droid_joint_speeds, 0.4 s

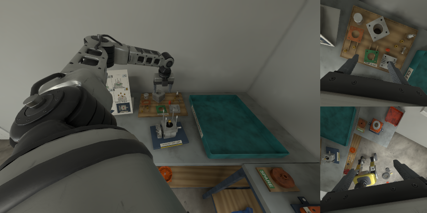R joints 159 39 -121 92 -40 107 -134, 346 -208 541, 0 0 -100, 0 -100 0, 110. L joints 106 70 -122 80 85 -72 73, 454 525 168, 6 21 -98, 88 -47 -5, 84. Torso joints 476. Base. Head 53 42. Camera 90 67 555, 45 59 -67, 80 -60 0

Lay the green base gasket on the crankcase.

[0.00, 0.00, 0.00, 0.00, 0.00, 0.00, 0.00, 0.00, -0.49, -0.14, -0.10, -0.05, -0.39, 0.54, 0.53, 0.24, 0.000, 0.000, 0.000, 0.000, 0.00, 0.00]
